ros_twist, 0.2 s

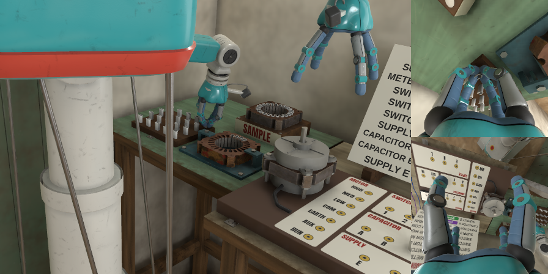R 419 -6 322, 0 0 -100, 0 100 0, 126, tips 0 -73 123, 72 0 123, 0 72 123, -72 0 123. L 366 512 36, -9 18 -98, 49 -85 -20, 10, tips 0 11 125, 9 0 124, 0 -13 124, -8 0 124. Base. Camera -24 -689 534, 28 87 -40, 96 -28 6

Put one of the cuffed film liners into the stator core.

right_twist: {linear: {x: 0.000, y: 0.000, z: 0.000}, angular: {x: 0.00, y: 0.00, z: 0.00}}
right_gripper: {position: 0.126}
right_thumb: {thumb_x: 0.000, thumb_y: 0.000, thumb_z: 0.000}
right_index: {index_x: 0.000, index_y: 0.000, index_z: 0.000}
right_middle: {middle_x: 0.000, middle_y: 0.000, middle_z: 0.000}
right_ring: {ring_x: 0.000, ring_y: 0.000, ring_z: 0.000}
left_twist: {linear: {x: -0.001, y: -0.001, z: 0.045}, angular: {x: 0.00, y: 0.00, z: 0.00}}
left_gripper: {position: 0.000}
left_thumb: {thumb_x: 0.000, thumb_y: 0.000, thumb_z: 0.000}
left_index: {index_x: 0.000, index_y: 0.000, index_z: 0.000}
left_middle: {middle_x: 0.000, middle_y: 0.000, middle_z: 0.000}
left_ring: {ring_x: 0.000, ring_y: 0.000, ring_z: 0.000}
cmd_vel: {linear: {x: 0.000, y: 0.000}, angular: {z: 0.00}}
